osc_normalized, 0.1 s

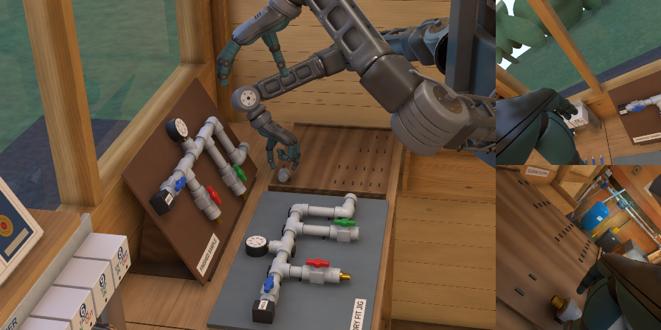R 449 -386 59, 5 14 -99, -95 32 0, 28, tips 15 17 124, 15 76 125, 6 43 74, -10 40 66. L 565 143 554, 0 0 -100, -100 0 0, 96, tips 15 12 123, 21 -106 124, 4 -106 125, -13 -107 122. Base. Camera 686 1536 1107, -6 -88 -47, -99 10 -5

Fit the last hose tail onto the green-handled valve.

[-0.001, -0.001, -0.034, 0.000, 0.000, 0.000, 0.43, 0.000, 0.000, 0.000, 0.000, 0.000, 0.000, 0.000, 0.000, 0.000, 0.000, 0.000, 0.000, 0.000, 0.000, 0.000, 0.000, 0.000, 0.000, -1.00, 0.000, 0.000, 0.000, 0.000, 0.000, 0.000, 0.000, 0.000, 0.000, 0.000, 0.000, 0.000, 0.000, 0.000, 0.000]
